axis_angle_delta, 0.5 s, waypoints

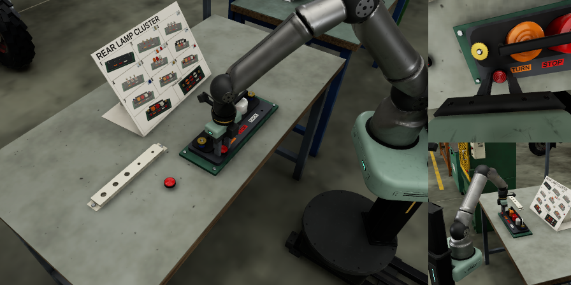R 587 129 45, 0 0 -100, -61 -79 0, 32. Base. Camera 566 834 810, 5 -69 -73, -100 -7 1

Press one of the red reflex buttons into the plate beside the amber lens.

position: -0.1 0.0 -1.0; rotation: 0.47 0.85 0.23 0.1; gripper: 2.3
base: 0.0 0.0 0.0
